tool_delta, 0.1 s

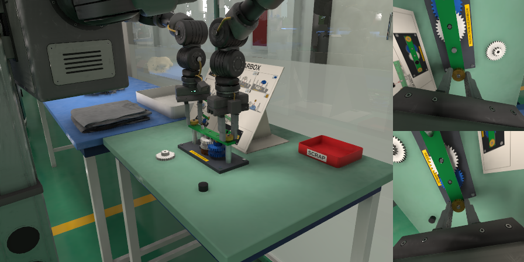R 78 322 858, 0 100 0, 90 0 43, 28. L -23 323 1020, 0 100 0, -99 0 -16, 28. Base. Camera 1220, -2 33 94, 100 5 0

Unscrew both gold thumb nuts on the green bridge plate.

R500500500500500443472 L501500500501500443472 B500500500
